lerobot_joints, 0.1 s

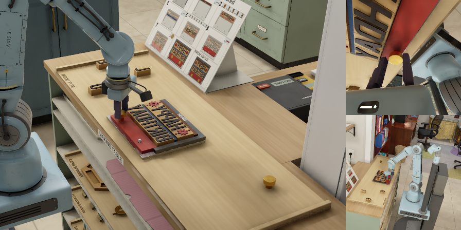R joints 19 2 7 137 -12 48 -156, 346 -61 57, -1 1 -100, -76 -65 0, 35. Torso joints 396. Camera -199 -1320 860, 43 75 -51, 88 -48 3
{"j1.pos": 19.2, "j2.pos": 2.4, "j3.pos": 7.0, "j4.pos": 137.2, "j5.pos": -12.1, "j6.pos": 47.8, "j7.pos": -155.7, "grip.pos": 49, "t1.pos": 395.7}

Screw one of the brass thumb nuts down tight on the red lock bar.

{"j1.pos": 19.2, "j2.pos": 2.3, "j3.pos": 7.0, "j4.pos": 137.2, "j5.pos": -12.1, "j6.pos": 47.8, "j7.pos": -155.5, "grip.pos": 2, "t1.pos": 395.7}
